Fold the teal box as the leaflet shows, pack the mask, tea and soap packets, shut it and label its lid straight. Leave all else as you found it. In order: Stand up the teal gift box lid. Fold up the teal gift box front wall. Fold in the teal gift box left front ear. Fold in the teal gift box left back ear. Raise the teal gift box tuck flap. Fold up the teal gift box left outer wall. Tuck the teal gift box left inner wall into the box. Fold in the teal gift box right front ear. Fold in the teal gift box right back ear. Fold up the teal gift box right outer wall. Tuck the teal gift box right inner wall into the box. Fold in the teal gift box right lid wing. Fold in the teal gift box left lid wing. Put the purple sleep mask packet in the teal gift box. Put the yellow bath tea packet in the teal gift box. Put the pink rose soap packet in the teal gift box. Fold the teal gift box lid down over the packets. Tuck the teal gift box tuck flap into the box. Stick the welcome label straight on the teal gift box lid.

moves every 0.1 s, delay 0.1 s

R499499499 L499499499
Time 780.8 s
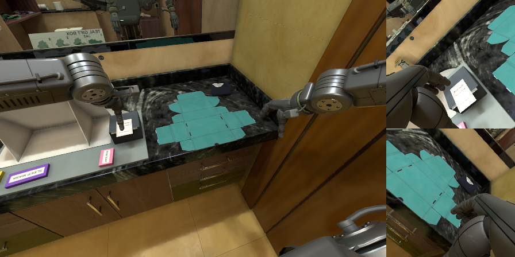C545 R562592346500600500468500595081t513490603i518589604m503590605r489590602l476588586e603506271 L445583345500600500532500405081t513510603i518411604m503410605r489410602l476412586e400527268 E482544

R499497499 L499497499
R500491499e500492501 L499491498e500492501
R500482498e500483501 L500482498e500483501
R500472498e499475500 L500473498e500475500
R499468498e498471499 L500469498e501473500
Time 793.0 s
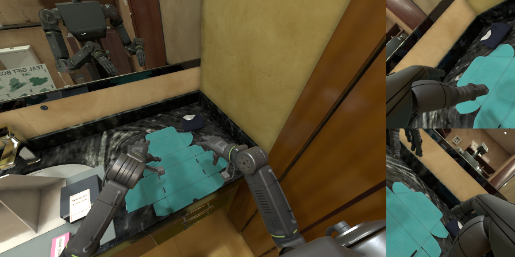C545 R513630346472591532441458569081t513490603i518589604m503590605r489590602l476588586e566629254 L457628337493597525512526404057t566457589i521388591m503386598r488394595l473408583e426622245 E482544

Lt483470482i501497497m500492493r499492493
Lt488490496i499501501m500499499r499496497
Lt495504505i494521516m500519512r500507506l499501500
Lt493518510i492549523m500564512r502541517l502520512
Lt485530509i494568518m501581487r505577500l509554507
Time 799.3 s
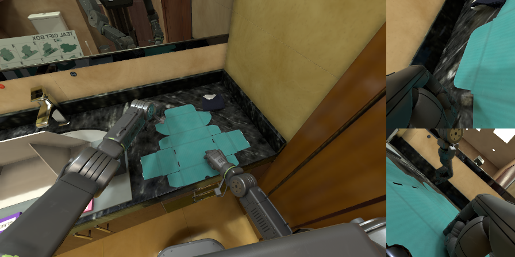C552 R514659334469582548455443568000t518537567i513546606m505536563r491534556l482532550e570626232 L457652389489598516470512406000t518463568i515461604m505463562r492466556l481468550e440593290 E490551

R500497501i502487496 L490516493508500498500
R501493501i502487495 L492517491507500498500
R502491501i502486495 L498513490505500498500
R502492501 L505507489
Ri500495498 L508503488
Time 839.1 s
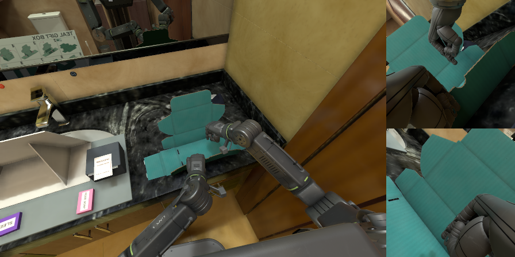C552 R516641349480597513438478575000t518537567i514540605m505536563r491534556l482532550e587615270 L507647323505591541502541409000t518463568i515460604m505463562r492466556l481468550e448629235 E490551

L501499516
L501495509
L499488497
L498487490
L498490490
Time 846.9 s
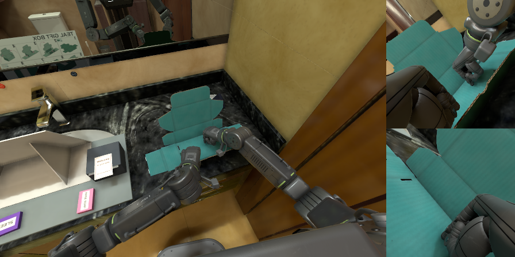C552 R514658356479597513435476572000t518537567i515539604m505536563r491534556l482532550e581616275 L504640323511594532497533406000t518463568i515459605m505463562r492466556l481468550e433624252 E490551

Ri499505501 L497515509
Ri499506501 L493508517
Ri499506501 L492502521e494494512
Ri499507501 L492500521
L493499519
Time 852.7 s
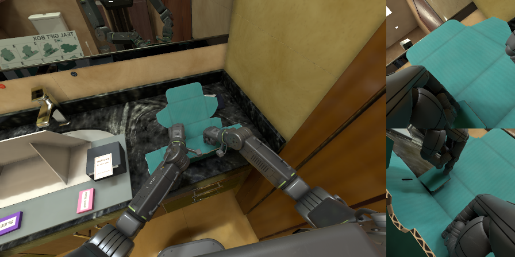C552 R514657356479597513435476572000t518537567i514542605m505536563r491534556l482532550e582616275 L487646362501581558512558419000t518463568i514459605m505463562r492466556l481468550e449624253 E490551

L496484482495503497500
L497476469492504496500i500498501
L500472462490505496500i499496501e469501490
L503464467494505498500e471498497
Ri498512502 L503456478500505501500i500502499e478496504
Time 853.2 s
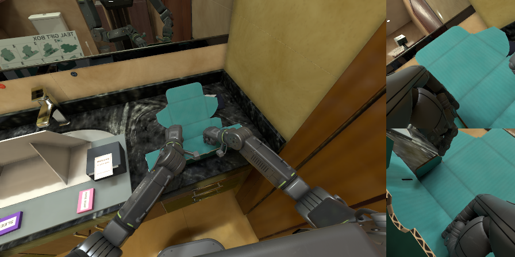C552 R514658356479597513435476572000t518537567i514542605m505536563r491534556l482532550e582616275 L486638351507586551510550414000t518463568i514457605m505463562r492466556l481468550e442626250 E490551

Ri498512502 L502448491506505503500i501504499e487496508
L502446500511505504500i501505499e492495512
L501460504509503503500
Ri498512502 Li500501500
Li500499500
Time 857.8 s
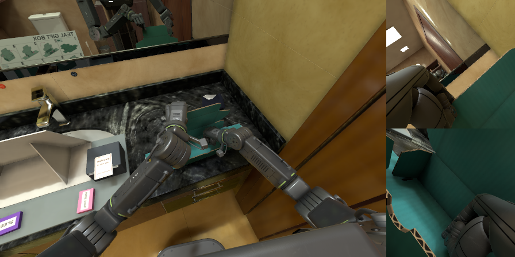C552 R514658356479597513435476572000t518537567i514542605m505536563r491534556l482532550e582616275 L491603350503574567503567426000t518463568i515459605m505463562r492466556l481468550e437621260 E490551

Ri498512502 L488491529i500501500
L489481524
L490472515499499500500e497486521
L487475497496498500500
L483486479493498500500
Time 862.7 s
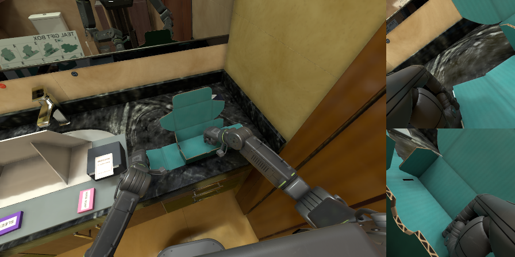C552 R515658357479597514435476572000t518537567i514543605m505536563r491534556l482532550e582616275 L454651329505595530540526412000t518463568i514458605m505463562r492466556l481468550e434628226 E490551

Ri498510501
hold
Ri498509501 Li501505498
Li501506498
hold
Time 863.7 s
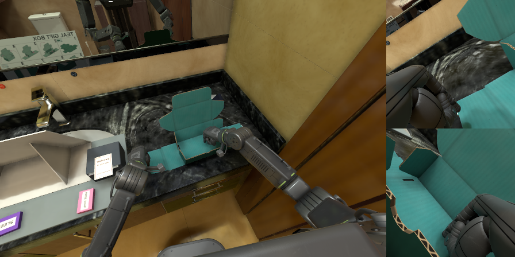C552 R514658356479597513435476572000t518537567i514543605m505536563r491534556l482532550e581616275 L454646329508594532540526412000t518463568i515463604m505463562r492466556l481468550e433628226 E490551

Ri499508501 L483516494496494507500
Ri499507501 L486522496497494506500
L492526498498496504500
Ri499507501 L497526500
Ri499507501 L499519501
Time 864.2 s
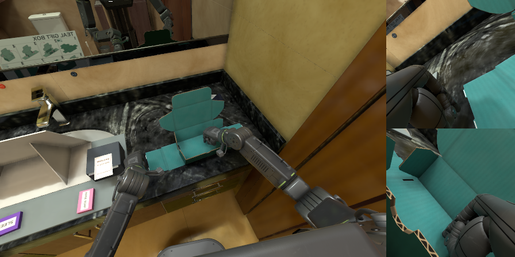C552 R514658356479597513435476572000t518537567i514543605m505536563r491534556l482532550e582616275 L449654327498596528545526415000t518463568i515463604m505463562r492466556l481468550e434628224 E490551

Ri499507501
Ri499507501
Ri499507501
Ri499507501
Ri499507501
Ri499507501 L501501502e496500503
Ri499507501 L504503504e494500506
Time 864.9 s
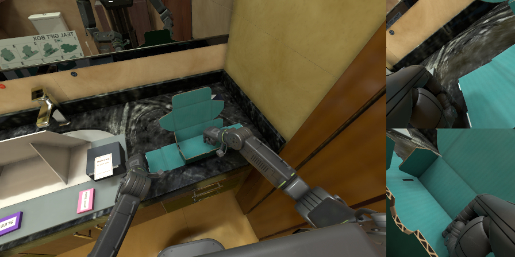C552 R514658356479597513435476572000t518537567i514543605m505536563r491534556l482532550e582616275 L449657327498596528545526415000t518463568i515463604m505463562r492466556l481468550e435628223 E490551

Ri499507501 L507504506501501499500e495500507
Ri499507501 L508503506501501498500
Ri499507501 L507498505502501496500
Ri499507501 L507491504503502494500
Ri499507501 L509485505503502493500
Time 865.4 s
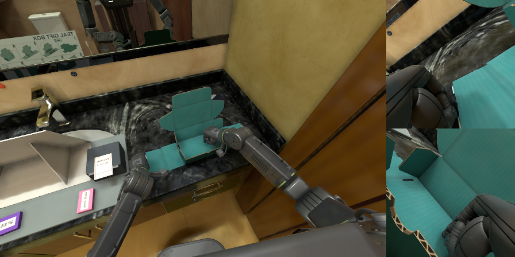C552 R514657356479597513435476572000t518537567i514543605m505536563r491534556l482532550e582616275 L451657328500596529545526415000t518463568i515462604m505463562r492466556l481468550e434628225 E490551

Ri499507501 L513481506503503493500e496499505
Ri499507501 L516482508503503494500e494498508
Ri499507501 L517485508503504493500i500498501
Ri499507501 L517496508504505492500
Ri499507501 L517509508504507490500i499497501
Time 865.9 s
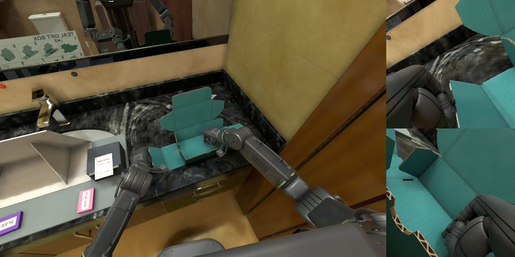C552 R514658357479597514435476572000t518537567i514543605m505536563r491534556l482532550e582616275 L457650331511593534544526414000t518463567i515462604m505463562r492466556l481468550e432628227 E490551

Ri499507501 L517520508504508491500i499496501
Ri499506501 L517524509503507493500i499496501
L515520508502506495500
Ri499507501 L514516507501505497500
Ri499507501 L511512506501504499500i500499500
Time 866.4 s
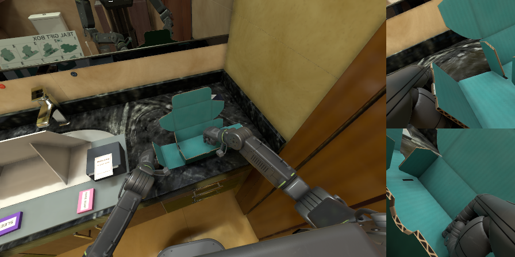C552 R514658356479597514435476572000t518537567i514543605m505536563r491534556l482532550e582616275 L464657333525590536538526411000t518463568i514460605m505463562r492466556l481468550e432628227 E490551

Ri499507501
Ri499507501
Ri499507501 Li500499500
Ri499507501
Ri499507501
Ri499507501 L500500501499501500500
Ri499507501 L501494502500505497500
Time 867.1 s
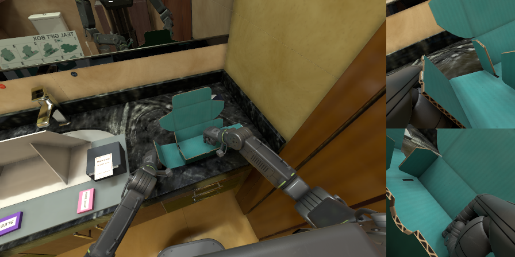C552 R514658356479597514435476572000t518537567i514543605m505536563r491534556l482532550e582616275 L466659334526589537536526410000t518463568i515461604m505463562r492466556l481468550e432628228 E490551

Ri499507501 L502486503501510494500
L504479504502512493500i500499500
L506477505502512493500
Ri499507501 L509477506501510496500i500499500
Ri499507501 L512479507501508498500i499500500
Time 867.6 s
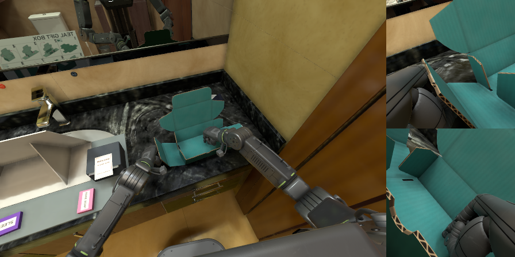C552 R514658356479597513435476572000t518537567i514543605m505536563r491534556l482532550e582616275 L468652335538586534525526407000t518463568i515462604m505463562r492466556l481468550e425626231 E490551

Ri499507501 L516481508500507499500
Ri499507501 L518483508500506499500i500498501
Ri499507501 L520485509
Ri499507501 L521487510500503500500i499497501
Ri499507501 L523489510e512501517
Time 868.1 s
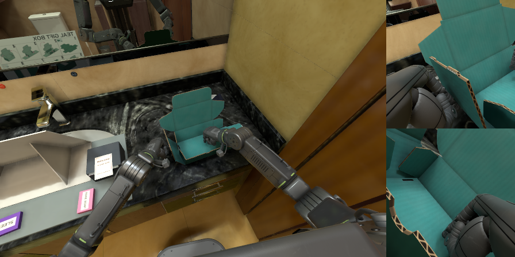C552 R514658356479597513435476572000t518537567i514543605m505536563r491534556l482532550e582616275 L476644338542585531518526405000t518463568i515461604m505463562r492466556l481468550e423624238 E490551

Ri499507501 L521491510
Ri499507501 L516495507i499498501
Ri499507501
Ri499507501
Ri499507501
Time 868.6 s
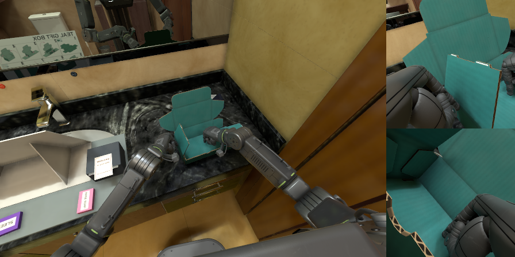C552 R514658356479597513435476572000t518537567i514543605m505536563r491534556l482532550e582616274 L482641341542585531516526405000t518463568i514459605m505463562r492466556l481468550e427625243 E490551

Ri499507501
Ri499507501
Ri499507501 L500499500502500503500
Ri499507501 L501495499506499508500
Ri499507501 L503492497510498512500
Ri499507501 L504491496512497515500
Ri499507501 L506491497513496515500i500499500e514505492
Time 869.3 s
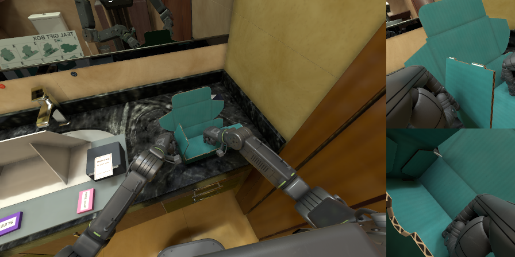C552 R514658356479597513435476572000t518537567i514542605m505536563r491534556l482532550e582616274 L483639340536586536515533407000t518463568i514460605m505463562r492466556l481468550e429626242 E490551

Ri499507501 L509491500514495515500e512503497
Ri499507501 L513493502513495512500e513502501
Ri499507501 L516497505510496509500i499497501
Ri499507501 L516503506506498506500
Ri499507501 L515510506503499503500
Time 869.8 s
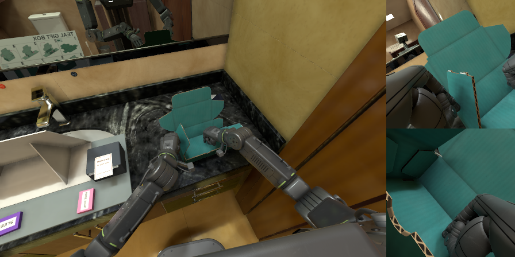C552 R514658356479597513435476572000t518537567i514543605m505536563r491534556l482532550e582616275 L486636341516583553513552415000t518463568i515461604m505463562r492466556l481468550e435627240 E490551

Ri499507501 L511512505
Ri499507501 L506510504
Ri499507501 Li500499500
Ri499507501
hold
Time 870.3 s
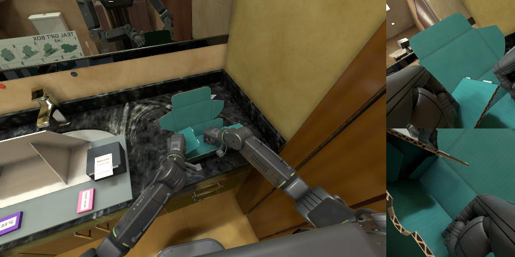C552 R514658357479597514435476572000t518537567i514543605m505536563r491534556l482532550e581616275 L490638342513582556512555417000t518463568i514459605m505463562r492466556l481468550e439628241 E490551

Li500498500
hold
Ri499506501 L498503501
L496503500
L495504500
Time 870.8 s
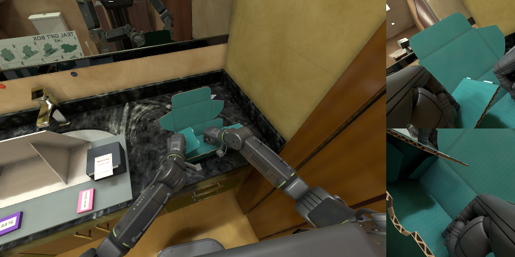C552 R514658356479597514435476572000t518537567i514543605m505536563r491534556l482532550e581616275 L490639342513582556512555417000t518463568i515459605m505463562r492466556l481468550e439628241 E490551

Ri499506501 L495504499
Ri499506501 L495504500
Ri499506501 Li499498500
Ri499506501 Li499498500
Ri499506501
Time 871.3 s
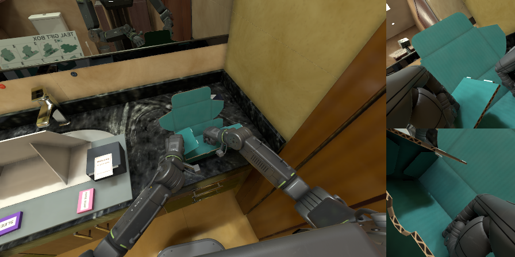C552 R514658356479597514435476572000t518537567i514543605m505536563r491534556l482532550e581616275 L489639342513582556512555417000t518463568i514459605m505463562r492466556l481468550e438628240 E490551

Ri499506501
Ri499506501
R499507500498500499500i499506501 Li499497500
R499500501i499506501
R499492501497500500500i499505501
R499483500497500501500 Li499496501
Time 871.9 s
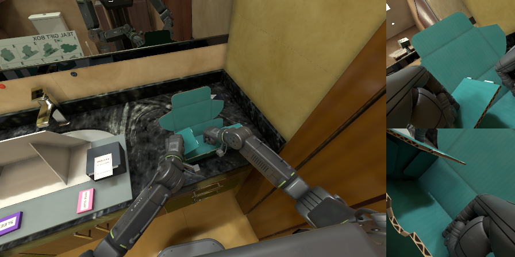C552 R514657356479597512435477572000t518537567i514543606m505536563r491534556l482532550e581616275 L489639342513582556512555417000t518463568i514459605m505463562r492466556l481468550e438628240 E490551

R499474498496500503500i499503500
R499468495495500504500i500498499 Li499495501
R498464491493501506500i501497499
R496460487491501507500i500498499 Li499495501
R494457482489502509500i500501500 Li499495501
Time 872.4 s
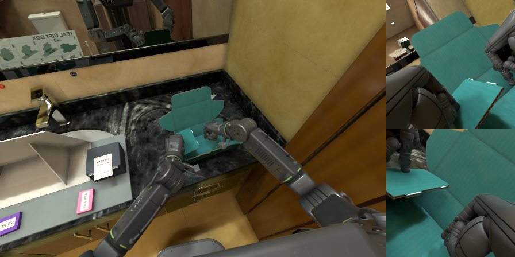C552 R514646354474596505437479574000t518537567i515540604m505536563r491534556l482532550e584614275 L489639341513582556512555417000t518463568i514459605m505463562r492466556l481468550e438628239 E490551

R492455478488502510500i500501501
R492462479490501509500 Li499494501
R494477486493500505500
hold
R499497498 Li499494501
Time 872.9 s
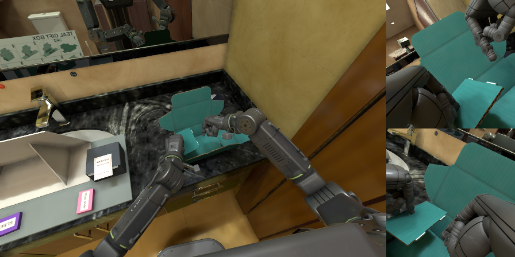C552 R511631346463593493440482578000t518537567i515540605m505536563r491534556l482532550e587612276 L489639341513582556512555417000t518463568i514459605m505463562r492466556l481468550e438628239 E490551

hold
hold
Rt502508505
Rt508513507 Li499494501
Rt508512507
Rt508494515
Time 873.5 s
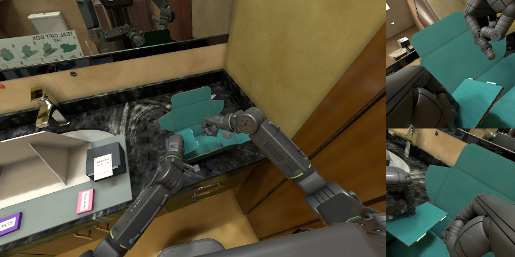C552 R511630346463593492440483578000t520542571i514543605m505536563r491534556l482532550e587612276 L489639341513582556512555417000t518463568i514458605m505463562r492466556l481468550e438628239 E490551

Rt506480518
Rt505481517i500497499 Li499494501
Rt505478513
Rt504477509
Rt504476507
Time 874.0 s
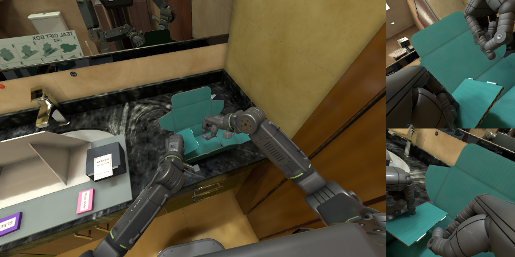C552 R511630346463593492440483578000t531527594i514540605m505536563r491534556l482532550e587612276 L489639341513582556512555417000t518463568i514458605m505463562r492466556l481468550e438628239 E490551

Rt503477504
Rt501479501
Rt500480499
Rt499480496
Rt499482494
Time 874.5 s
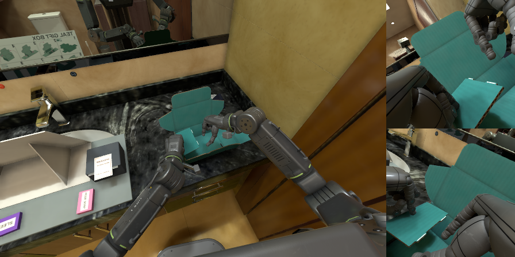C552 R511630346463593492440483578034t535492601i514540605m505536563r491534556l481532550e587612276 L489639341513582556512555417000t518463568i514458605m505463562r492466556l481468550e438628239 E490551

R494501497t499487494
R484502493t499492496
R476504489
R473506488
R476508489
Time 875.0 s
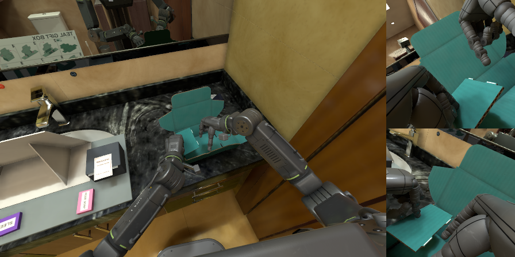C552 R507631344463593492440483578052t533474595i514540605m505536563r491534556l481532550e585613276 L489639341513582556512555417000t518463568i514458605m505463562r492466556l481468550e438628239 E490551

R480511491
R486510494
R491506496
hold
hold
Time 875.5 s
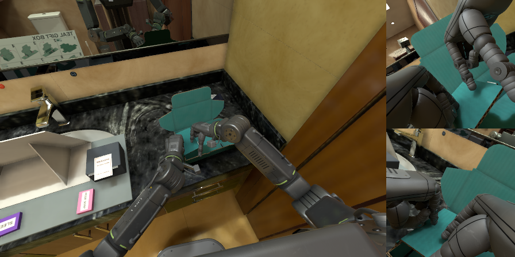C552 R499635341463593492440483578051t533474595i514540605m505536563r491534556l481532550e580616275 L489639341513582556512555417000t518463568i514457605m505463562r492466556l481468550e438628239 E490551

hold
R501505499
R501510500
R501513500
R500514500
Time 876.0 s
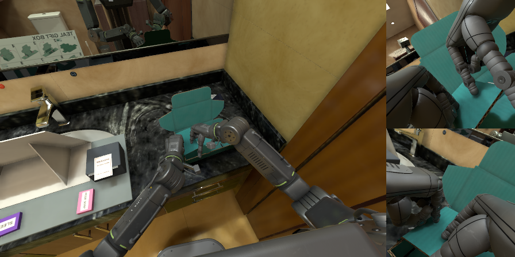C552 R499637341463593492440483578051t533474595i514540604m505536563r491534556l481532550e580617274 L489639341513582556512555417000t518463568i514457605m505463562r492466556l481468550e438628239 E490551

R499514499
R498513498 Li499496500
R497512497 Li500501500
R496511497 Li500503499
R497508498
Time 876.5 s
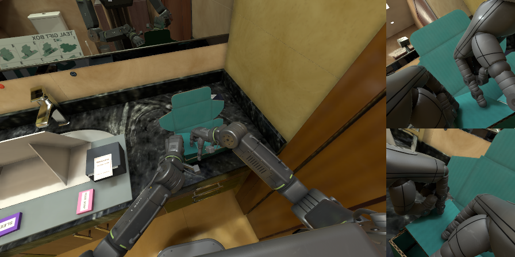C552 R499642341463593492440483578051t533474595i515540604m505536563r491534556l481532550e580617273 L489640341513582556512554417000t518463568i514457605m505463562r492466556l481468550e438628239 E490551

Li500502499
hold
hold
Li500502500
hold
L497496498498500498500i500501500
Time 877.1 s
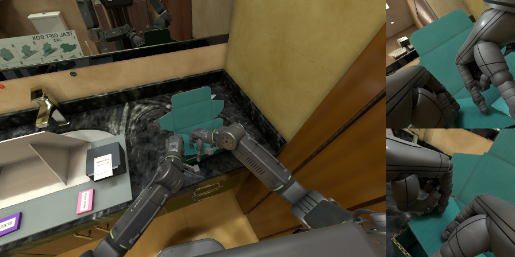C552 R498644341463593492440483578051t533474595i515540604m505536563r491534556l481532550e579618272 L489640341513582556512554417000t518463568i514460604m505463562r492466556l481468550e438628239 E490551

L491490497495500493500i500499500
L484488496492501488500
L477490497490503483500
L474496497488504480500
L472501498487505478500i500499500
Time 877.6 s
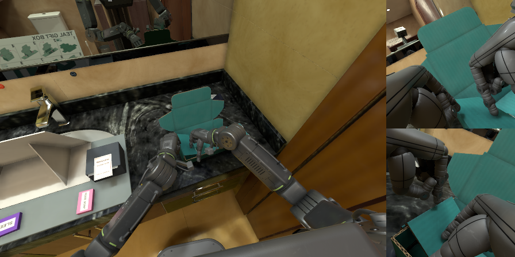C552 R498644341463593492440483578051t533474595i515540604m505536563r491534556l481532550e579618272 L485637340523584549517546413000t518463568i515462604m505463562r492466556l481468550e433627239 E490551

L472506498487504478500
L472510499487504477500i500499500
L472514500486503476500i500499500
L472518501486502475500
L477516500488501479500i499497501
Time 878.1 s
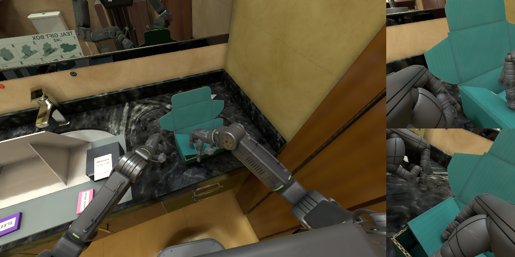C552 R498644341463593492440483578051t533474595i515540604m505536563r491534556l481532550e579618272 L474640339553579530522522405000t518463568i515462604m505463562r492466556l481468550e417622239 E490551

L485510500
Li500499501
Li500499500
Li500499500
R500500499
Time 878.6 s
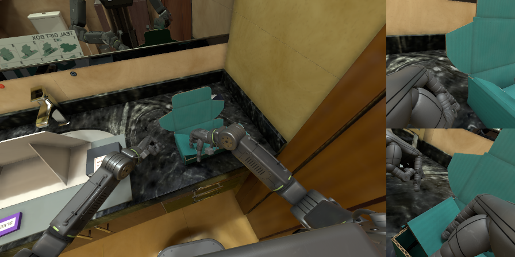C552 R498644340463593492440483578051t533474595i515540604m505536563r491534556l481532550e579618272 L469644339567571522524507403000t518463568i515461604m505463562r492466556l481468550e410618240 E490551

L500499499
hold
L500498498
L501498497
L501498497
hold
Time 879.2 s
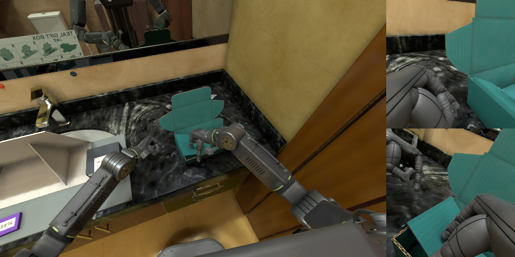C552 R498644340463593492440483578051t533474595i515540604m505536563r491534556l481532550e579618272 L469643339567571522524507403000t518463568i515460604m505463562r492466556l481468550e410618239 E490551

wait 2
Lt500500502i499498501
Lt499502515i498486504
Lt497516532i498469503
Lt496536534i499462500
Lt496544522i500465497l501499500
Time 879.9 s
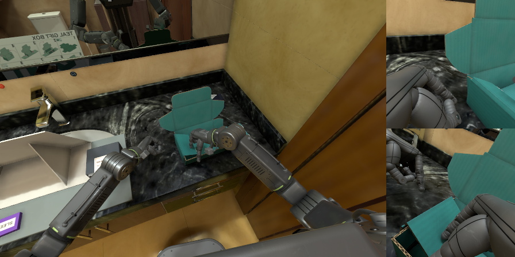C552 R498644340463593492440483578052t533474595i515540604m505536563r491534556l481532550e579618272 L469643339567571522524507403004t516469590i513441608m505463562r492466556l481468550e410618239 E490551

Lt498532507i500476496
Lt499517499
Lt500507498
hold
hold
